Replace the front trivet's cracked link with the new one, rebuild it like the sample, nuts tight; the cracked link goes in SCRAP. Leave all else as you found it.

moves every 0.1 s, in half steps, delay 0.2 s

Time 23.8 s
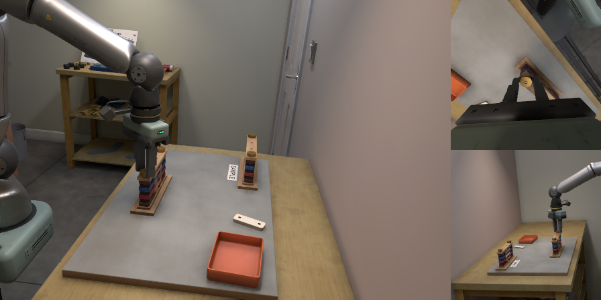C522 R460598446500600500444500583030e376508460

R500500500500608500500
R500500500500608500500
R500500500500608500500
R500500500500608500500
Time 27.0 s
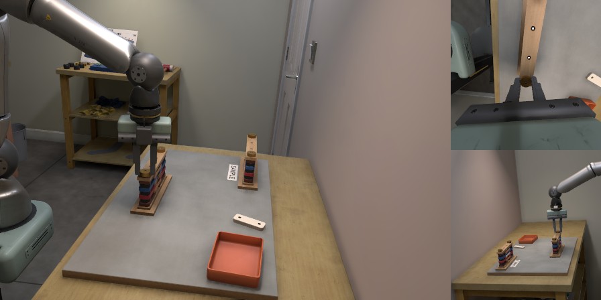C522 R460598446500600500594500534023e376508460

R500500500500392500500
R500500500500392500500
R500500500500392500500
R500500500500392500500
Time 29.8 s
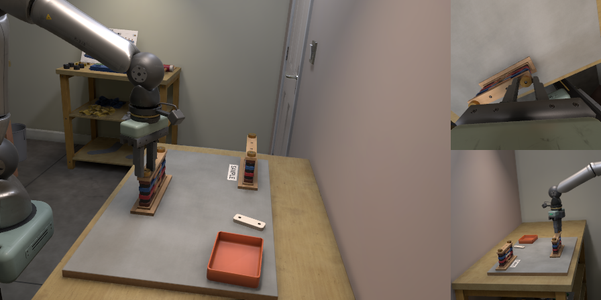C522 R460598446500600500438500422031e376508459

R500500500500608500500
R500500500500608500500
R500500500500608500500
R500500500500608500500
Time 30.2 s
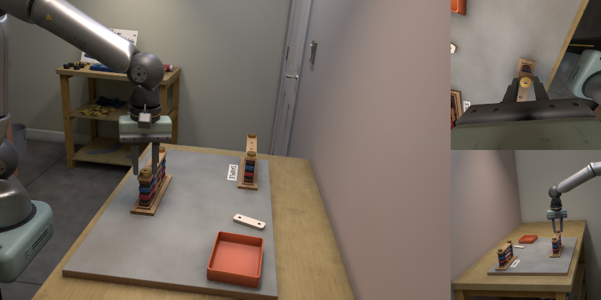C522 R460598446500600500400500493031e376508460

R500500500500610500500
R500500500500610500500
R500500500500608500500
R500500500500608500500
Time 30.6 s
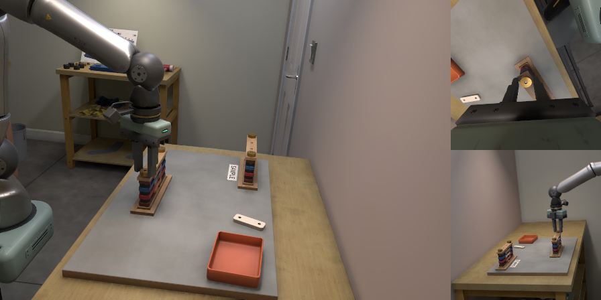C522 R460598446500600500429500570031e376508460

R500500500500608500500
R500500500500608500500
R500500500500608500500
R500500500500608500500
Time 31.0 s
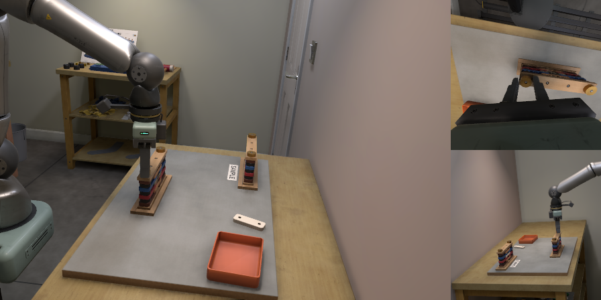C522 R460598446500600500504500600031e376508460

R500500500500608500500
R500500500500608500500
R500500500500608500500
R500500500501608498500
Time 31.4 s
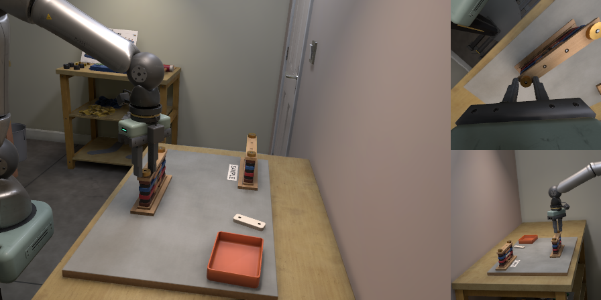C522 R460598446500600500577500564031e376508460

R500500500501608498500
R500500500500608500500
R499500502500608500500
R499500502500608500500
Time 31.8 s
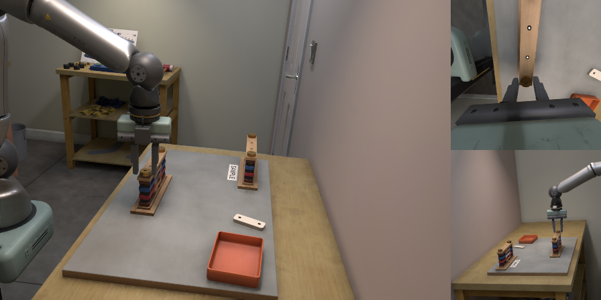C522 R460598446500600500599500486031e376508460

R500500500500608500500
R501500498500608500500
R500500500500608500500
R500500500500600500500
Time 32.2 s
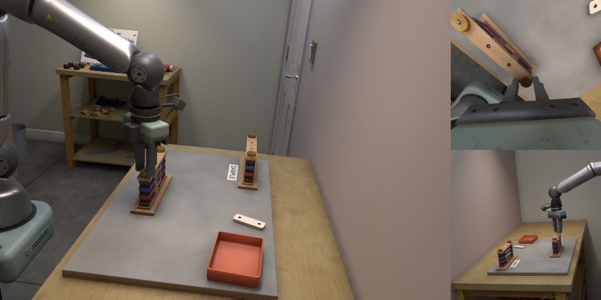C522 R460598446500600500556500417031e376508460

R500500500500562500500
R500500500500522500500
hold
R500500500500498500490
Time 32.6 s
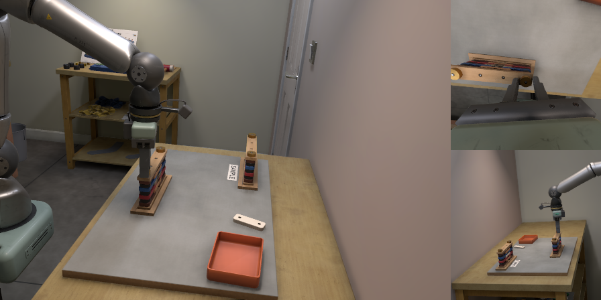C522 R460598446500600500511500401031e376508460

hold
hold
hold
R500500500500492500500
R500500500500454500500
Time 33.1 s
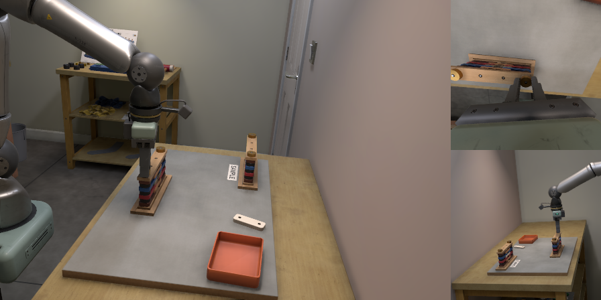C522 R460598446500600500511500401024e376508460

R500500500500414500500
R500500500500396500500
R500500500500392500500
R500500500500392500500
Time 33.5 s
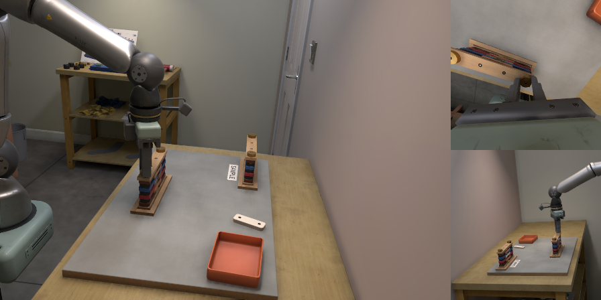C522 R460598446500600500553500416024e376508460

R500500500500392500500
R500500500500392500500
R500500500500390500500
R500500500500390500500
